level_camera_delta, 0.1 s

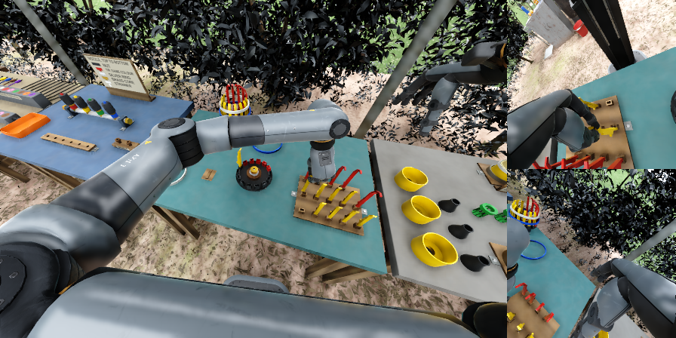R 376 237 347, 0 100 0, 11 0 99, 96, tips 17 -13 122, 29 106 123, 6 107 125, -18 107 121. L 200 476 334, 9 94 32, -20 -30 93, 0, tips 16 -37 123, 24 -52 125, 6 -44 67, -13 -41 59. Base. Camera 617, 0 79 61, 100 0 0

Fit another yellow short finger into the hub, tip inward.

R500500500t500500500 L477475505500482500500t503492498i499509497m500500497r500499499 B500500500
